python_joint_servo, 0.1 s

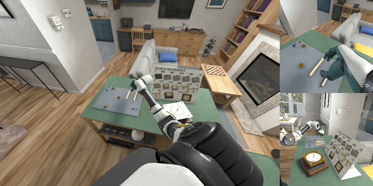R joints 21 22 93 22 -67 44, 590 -337 138, 27 41 -87, 84 -54 0, 38, tips 15 20 125, 24 73 125, 6 73 125, -10 40 66, -21 39 60. Torso joints 444. Base. Head -35 46. Camera 64 -46 698, 56 -40 -72, -58 -81 0
arm.servo_j([0.359, 0.382, 1.617, 0.376, -1.161, 0.769])
arm.gripper.move(0.038)
arm.move_thumb(0.015, 0.020, 0.125)
arm.move_index(0.024, 0.073, 0.125)
arm.move_middle(0.006, 0.073, 0.125)
arm.move_ring(-0.010, 0.040, 0.066)
arm.move_little(-0.021, 0.039, 0.060)
torso.move(0.444)
base.move(0.000, 0.000, 0.000)
head.move(-0.619, 0.800)

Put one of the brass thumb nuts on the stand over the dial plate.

arm.servo_j([0.342, 0.403, 1.632, 0.396, -1.155, 0.779])
arm.gripper.move(0.037)
arm.move_ring(-0.010, 0.041, 0.066)
base.move(0.018, 0.021, 0.030)
